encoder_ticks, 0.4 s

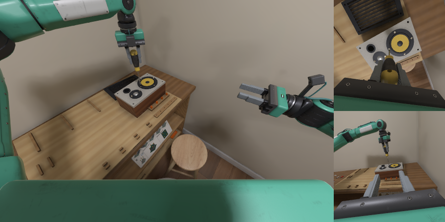R joints 111 101 -117 133 -3 27 85, 448 -283 268, 50 87 0, 87 -50 0, 48. L joints 116 27 -106 78 114 -91 63, 665 150 277, 0 0 -100, 26 -97 0, 33. Torso joints 554. Base. Head 0 50. Camera 130 -2 539, 63 0 -77, 0 -100 0
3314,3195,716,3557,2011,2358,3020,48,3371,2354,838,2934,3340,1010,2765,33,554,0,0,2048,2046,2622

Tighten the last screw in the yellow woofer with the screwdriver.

3314,3194,718,3557,2009,2358,3023,48,3333,2365,901,2936,3298,976,2171,0,552,0,0,2048,2047,2622
